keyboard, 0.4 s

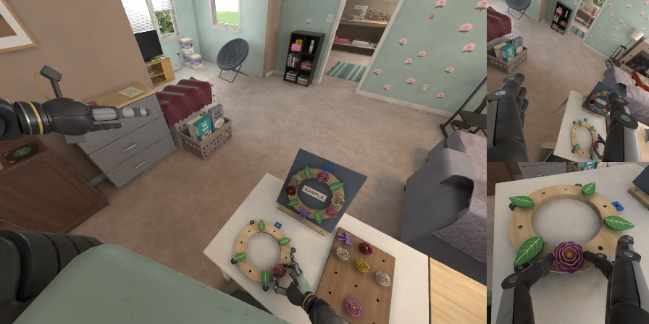R 153 830 152, -41 63 66, 80 -9 59, 41, tips 0 -28 143, 23 84 143, 0 31 145, -23 78 145. L -304 245 396, 50 42 76, 86 -34 -37, 126, tips 0 76 145, 23 -74 147, 0 -74 147, -23 -74 147. Base. Camera 863, 0 73 68, 100 0 0

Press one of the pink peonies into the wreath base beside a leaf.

R> r15 w1 x15 L> f1 w2
